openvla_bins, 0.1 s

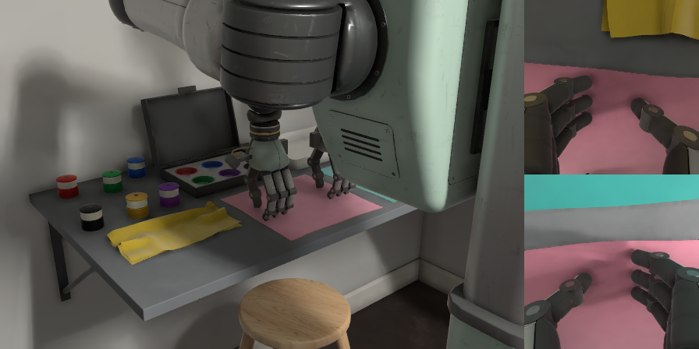R 151 24 1230, 1 94 35, 60 28 -75, 42, tips 0 -30 145, 23 29 147, 0 29 146, -23 29 147. L 8 63 1130, 2 93 36, -60 -27 75, 41, tips 0 30 145, 23 -29 147, 0 -29 147, -23 -29 146. Base. Camera 479, -1 -94 -35

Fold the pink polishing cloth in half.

128 128 128 128 128 128 85 128 128 128 128 128 128 128 128 128 128 128 128 128 129 128 128 128 128 84 128 128 128 128 128 128 128 128 128 128 128 128 128 128 128
